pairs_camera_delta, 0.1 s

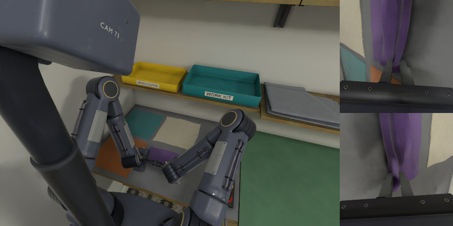R 53 291 918, 19 24 95, 26 -95 19, 15. L -121 254 960, 19 25 95, -26 95 -20, 15. Base. Camera 819, 1 -78 -62

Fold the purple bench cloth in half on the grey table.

R: position x=-1 y=+2 z=+0 rotation rx=-1.7 ry=-0.5 rz=+0.5 grip=-6 | L: position x=+0 y=+2 z=+1 rotation rx=-1.3 ry=-0.4 rz=+0.5 grip=-6 | base forward=+0 left=+0 turn_left=+0.0
